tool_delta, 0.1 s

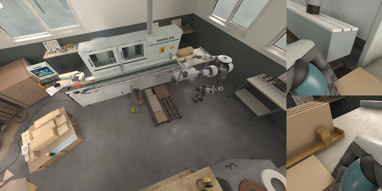R 1297 1727 2317, -56 74 36, 55 2 84, 0, tips 30 54 100, 23 78 158, 8 55 93. L 878 1730 2188, 2 71 71, 98 11 -14, 0, tips 30 -55 100, 23 -78 158, 9 -55 93. Base. Camera 2645, -3 84 54, 100 4 0

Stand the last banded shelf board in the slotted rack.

R502489509503500499500t500500500i505471491m500500501 L501511508497500501500t500501500i503523494 B500500500
